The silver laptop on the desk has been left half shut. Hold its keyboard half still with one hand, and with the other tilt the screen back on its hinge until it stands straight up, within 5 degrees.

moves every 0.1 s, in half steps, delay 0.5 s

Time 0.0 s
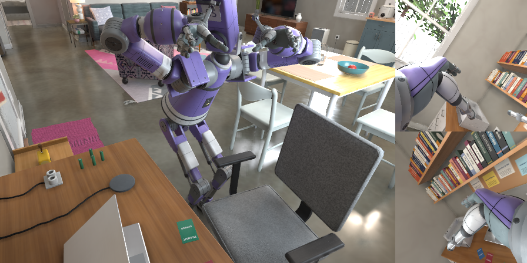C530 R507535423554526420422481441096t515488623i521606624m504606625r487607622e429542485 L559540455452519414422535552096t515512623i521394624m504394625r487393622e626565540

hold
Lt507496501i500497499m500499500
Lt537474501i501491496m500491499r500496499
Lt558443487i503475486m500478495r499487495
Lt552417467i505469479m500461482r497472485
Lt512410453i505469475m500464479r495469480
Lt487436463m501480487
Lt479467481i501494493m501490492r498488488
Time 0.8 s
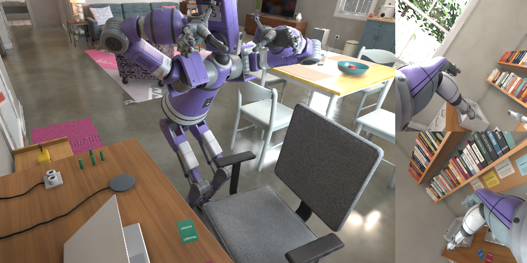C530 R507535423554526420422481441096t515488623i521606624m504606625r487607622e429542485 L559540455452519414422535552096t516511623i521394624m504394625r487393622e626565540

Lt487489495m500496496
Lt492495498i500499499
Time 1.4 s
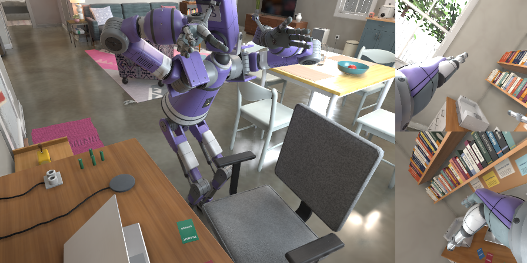C530 R507535423554526420422481441096t515488623i521606624m504606625r487607622e429542485 L559540455452519414422535552033t564401577i527357598m505350605r483358600e626565540

R477554464513514518500t500512500i500489500m500488500r500488500 L475562477514516480500m500498498
R472564458515518521500t500512500i500489500m500488500r500488500 L471574472519518476500
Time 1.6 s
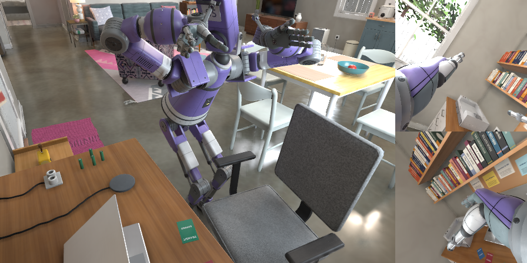C530 R507535423554526420422481441096t515488623i521606624m504606625r487607622e429542485 L559540455452519414422535552029t559398576i526359600m504349605r483356597e626565540

R469570455517518523500t500513500i500489500m500488500r500488500 L467580470519518473500t501500500
R468572454517518523500t500511500i500488500m500488500r500488500 L465580472519518473500
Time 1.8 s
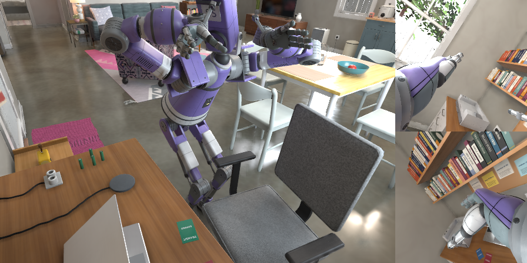C530 R507536423553527420421481442092t515493624i521599625m504601625r488601622e429542485 L559541455451520415423535553028t556397575i526359599m504348604r483355597e626566540

R468574454517518523500t500510500i500489500m500489500r500490500 L464580473521518472500m500501500e487496479
R468574454517518523500t500507500i500494500m500495500r500495500 L464580473519518470500t497499500m500501501e482490476
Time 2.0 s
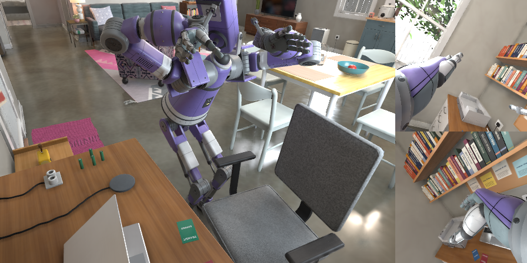C530 R505540420549532419420479444078t515500624i521592626m504593625r488593622e429542484 L557546453449526418427537557030t556396575i527357597m504346602r483355597e626567540

R467574452517518523500t500502500i500497500m500497500r500497500 L461582473519518470500m500501501e478494469
R467572452515518521500t500499500 L459582474518516472500t499500500e474494464
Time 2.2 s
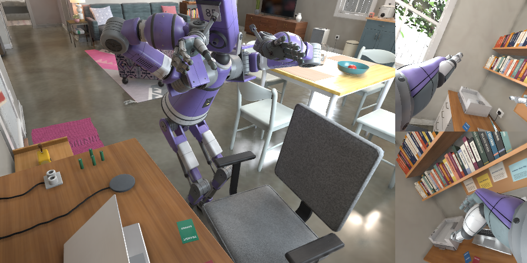C530 R502547416541540418418476447062t515508624i521585626m504585625r488585622e430542482 L554554450447536423434539564030t556396575i527357597m504345601r483355597e626568538

R467576452517520523500t500503499i500496499m500497499 L455588472517518470500m500501501e471496459
R467576452517520523500t500502500i500499500m500499500 L455588472517518470500
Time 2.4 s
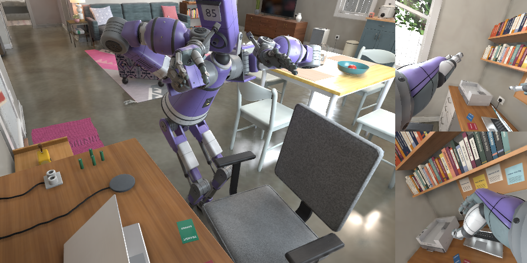C530 R498555411532548418417472451048t515515624i521578626m504578625r488578622e432541480 L550563448446546430442540571031t557397575i527357597m504345600r483355597e625569536

R467574452517518523500t500504500i500498500m500499500 L453590472515516469500
R465574453517518523500t500500501i500502500m500501500 L451592473512516468500
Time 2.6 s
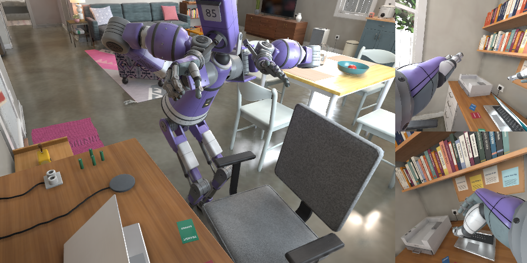C530 R494563406523555420417468455037t515520624i521572626m504572625r488573622e434541478 L546572445447557437452541578030t556396575i527357597m504346601r483355597e623568534

R467572455517518523500 L448594473511518470500
R468572456517518523500t500499500 L448596473511518470500
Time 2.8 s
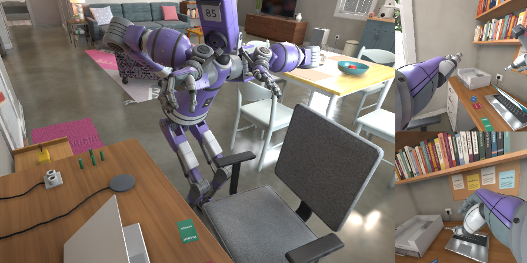C530 R490571401513561422417464458036t515521624i521571626m504572625r488572622e436540474 L542581443450566444461540583029t554396575i527357597m504346601r483355597e620568530

R469568458515518521500 L448596476508518472500e446528449
R468564459515518521500 L446594477505518472500
